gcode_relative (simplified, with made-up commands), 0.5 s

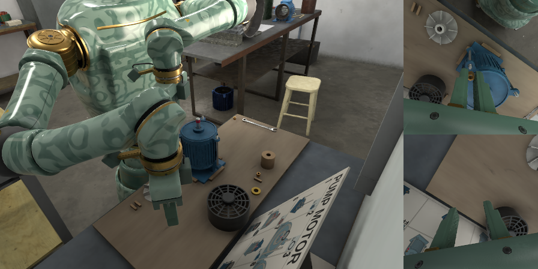R 539 -302 153, -1 0 -100, -76 65 1, 39. L 372 -117 196, 0 1 -100, -34 94 1, 10. Base. Camera 802 -494 553, -54 60 -58, 77 64 -5

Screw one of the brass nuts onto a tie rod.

T2 G91 G1 X-1.1 Y-1.0 Z-8.2 A-0.4 B0.1 C0.0 S8.5
